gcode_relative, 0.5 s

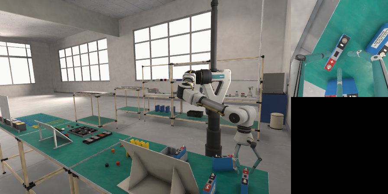R 630 -63 123, 0 0 -100, -49 -87 0, 58, tips 0 -35 199, 31 17 199, -30 18 199. Base. Camera 1419 -467 622, -99 -10 -14, -9 99 -4

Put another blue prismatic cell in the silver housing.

G91 G1 X1.7 Y1.3 Z-29.3 A0.0 B0.0 C0.0 S32.7
M100 (thumb) 0.0 14.1 0.0
M100 (index) -12.5 -6.1 0.0
M100 (middle) 10.7 -7.3 0.0
